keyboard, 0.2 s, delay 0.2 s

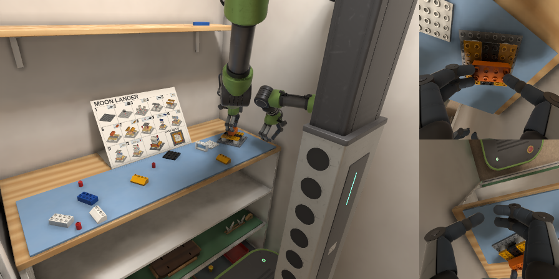R 306 553 1140, 0 100 0, -85 0 -52, 14, tips 0 -16 130, 12 15 131, -12 15 131. L 136 555 1262, 1 100 0, 42 0 91, 44, tips 0 31 129, 12 -30 131, -12 -30 131. Base. Camera 626, 1 44 90, 100 -3 0

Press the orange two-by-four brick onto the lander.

L> x15
